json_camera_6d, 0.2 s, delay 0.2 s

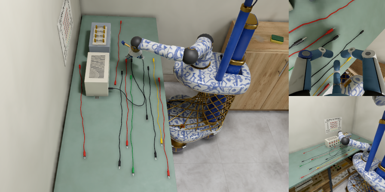R -66 -276 1920, -9 15 98, 86 -48 15, 22, tips 0 -19 133, 17 9 133, -17 10 133. Base. Camera 1397, 7 -65 -76
{"arm": {"position": [-0.066, -0.276, 1.920], "rotation": [-0.499, -0.862, 0.088, 0.862, -0.484, 0.151], "gripper": 0.022, "thumb": [0.000, -0.019, 0.133], "index": [0.017, 0.009, 0.133], "middle": [-0.017, 0.010, 0.133]}, "base": [0.000, 0.000, 0.000]}

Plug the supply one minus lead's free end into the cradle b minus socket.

{"arm": {"position": [-0.066, -0.275, 1.919], "rotation": [-0.499, -0.862, 0.087, 0.862, -0.484, 0.151], "gripper": 0.022, "thumb": [0.000, -0.019, 0.133], "index": [0.016, 0.010, 0.133], "middle": [-0.017, 0.010, 0.132]}, "base": [0.017, -0.037, 0.000]}
